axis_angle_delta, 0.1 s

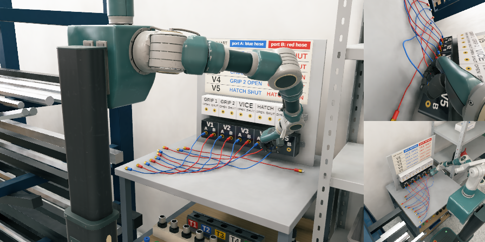R 654 -243 70, 50 0 -87, -1 100 -1, 0, tips 17 39 107, 19 52 109, 6 45 62, -10 43 56, -22 42 51. Base. Camera -651 -737 562, 78 57 -26, 59 -81 0

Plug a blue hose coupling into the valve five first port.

position: 0.0 0.0 0.0; thumb: 0.2 1.2 -0.7; index: 0.3 -1.2 -0.8; middle: 0.0 0.0 0.0; ring: 0.0 0.0 0.0; little: 0.1 -0.1 -0.1
base: 0.0 0.0 0.0
